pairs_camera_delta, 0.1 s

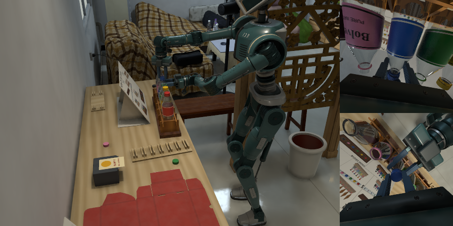R -44 -219 1900, 5 87 49, 93 14 -33, 30. L -43 -180 1920, -99 11 -9, 13 47 -87, 39. Base. Camera 971, -4 -88 -48

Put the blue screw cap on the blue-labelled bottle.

R: position x=+0 y=+0 z=+1 rotation rx=+0.4 ry=+1.3 rz=+0.2 grip=-8 | L: position x=+0 y=+1 z=+0 rotation rx=-0.2 ry=-0.2 rz=+0.0 grip=-6 | base forward=+0 left=+0 turn_left=+0.0
